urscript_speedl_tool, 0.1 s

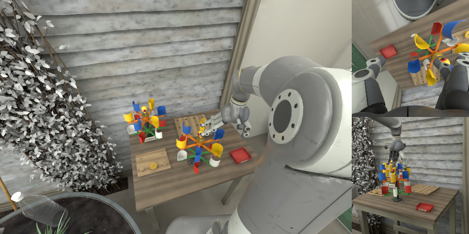R 246 529 462, 0 100 0, -99 0 14, 126, tips 0 -77 176, 30 119 162, 0 72 178, -30 119 162. Base. Camera 841, 0 68 74, 100 0 0

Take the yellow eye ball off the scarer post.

speedl(in_tool([-0.012, 0.156, -0.052, 0.01, 0.00, 0.85]), a=5)
rq_move(72)
set_thumb([0.000, 0.022, -0.001])
set_index([0.000, 0.000, 0.000])
set_middle([0.000, -0.040, -0.002])
set_ring([0.000, 0.000, 0.000])
set_base([0.000, 0.000, 0.00])
